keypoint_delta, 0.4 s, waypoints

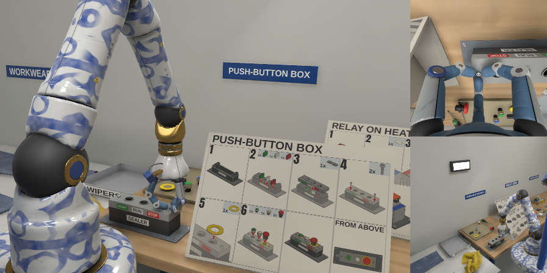R -78 403 887, 1 100 0, -54 0 84, 13, tips 0 -14 132, 13 7 133, -13 7 133. Base. Camera 468, 1 23 97, 100 -3 0

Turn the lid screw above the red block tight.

R500501499506499527495500477t500505500i497498500m505497500 B500500500
